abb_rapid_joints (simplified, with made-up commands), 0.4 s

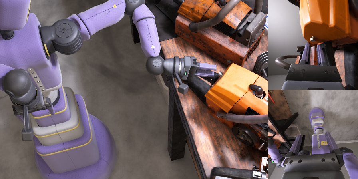R joints 152 -9 -126 50 -20 102 -133, 324 51 339, 0 0 -100, 0 -100 0, 68. L joints 86 112 -99 114 0 -72 26, 241 584 169, 31 94 -15, 14 -20 -97, 21. Torso joints 398. Camera 858 245 1367, -46 6 -89, 25 97 -6
T_ROB_R: MoveAbsJ [152.3,-9.5,-126.1,50.2,-20.3,102.4,-132.7], v10, fine, tool0;
T_ROB_R: g_MoveTo 68.0;
T_ROB_L: MoveAbsJ [85.5,112.0,-99.1,113.6,-0.3,-72.3,26.1], v10, fine, tool0;
T_ROB_L: g_MoveTo 20.8;
Set_torso [398.5];

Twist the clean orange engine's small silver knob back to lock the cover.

T_ROB_R: MoveAbsJ [152.3,-9.5,-126.1,50.3,-20.3,102.2,-132.7], v10, fine, tool0;
T_ROB_L: MoveAbsJ [87.9,119.6,-95.0,129.3,3.0,-80.6,19.7], v200, fine, tool0;
T_ROB_L: g_MoveTo 58.7;
